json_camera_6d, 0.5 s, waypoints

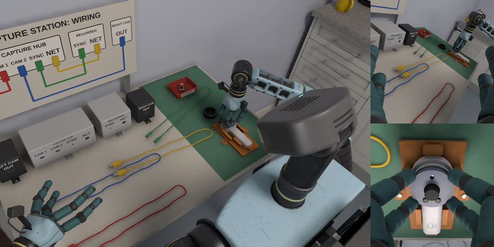R 172 -15 1187, -7 69 72, 79 -40 47, 33, tips 19 -25 131, 19 24 131, -19 24 131, -19 -25 131. L -263 162 713, 36 -61 71, 90 2 -44, 112, tips 19 66 131, 19 -66 131, -19 -66 131, -19 66 131. Base. Camera 897, 8 -68 -73
{"right": {"position": [0.172, -0.015, 1.187], "rotation": [-0.610, -0.600, 0.517, 0.789, -0.400, 0.467], "gripper": 0.033, "thumb": [0.019, -0.025, 0.131], "index": [0.019, 0.024, 0.131], "middle": [-0.019, 0.024, 0.131], "ring": [-0.019, -0.025, 0.131]}, "left": {"position": [-0.263, 0.162, 0.713], "rotation": [-0.258, -0.793, -0.552, 0.897, 0.016, -0.442], "gripper": 0.112, "thumb": [0.019, 0.066, 0.131], "index": [0.019, -0.066, 0.131], "middle": [-0.019, -0.066, 0.131], "ring": [-0.019, 0.066, 0.131]}, "base": [0.000, 0.000, 0.000]}

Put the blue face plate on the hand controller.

{"right": {"position": [0.172, -0.013, 1.189], "rotation": [-0.619, -0.603, 0.504, 0.782, -0.410, 0.470], "gripper": 0.036, "thumb": [0.019, -0.027, 0.131], "index": [0.019, 0.026, 0.131], "middle": [-0.019, 0.027, 0.131], "ring": [-0.019, -0.027, 0.131]}, "left": {"position": [-0.263, 0.162, 0.712], "rotation": [-0.257, -0.793, -0.553, 0.897, 0.017, -0.442], "gripper": 0.112, "thumb": [0.019, 0.066, 0.131], "index": [0.019, -0.066, 0.131], "middle": [-0.019, -0.066, 0.131], "ring": [-0.019, 0.066, 0.131]}, "base": [0.000, 0.000, 0.000]}
